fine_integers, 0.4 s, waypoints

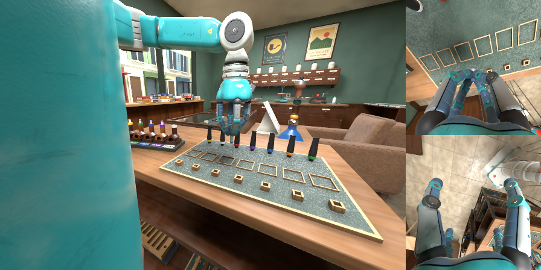R 341 -299 1128, 0 1 -100, 0 100 1, 126, tips 0 -73 123, 72 0 123, 0 72 123, -72 0 123. L 375 335 974, 0 -1 -100, 85 -52 1, 4, tips 0 8 124, 8 0 123, 0 -10 125, -9 0 124. Base. Head 58 16. Camera 126 80 1065, 50 82 -28, 85 -53 0
34122,-29886,112800,29,-31378,-87,12610,0,-7256,12322,7238,0,12328,0,7239,12328,-7239,0,12327,37477,33477,97386,27304,15336,-49,375,0,756,12396,836,0,12305,0,-959,12459,-925,0,12359,0,0,0,10178,2874

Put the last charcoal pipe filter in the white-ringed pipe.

34131,-29892,112792,30,-31384,-79,12610,0,-7253,12323,7235,0,12329,0,7235,12329,-7235,0,12329,33457,49312,99199,26765,16409,-75,0,0,-96,11933,-2,0,11834,0,244,11764,64,0,11753,-1,9,-5,10171,2879
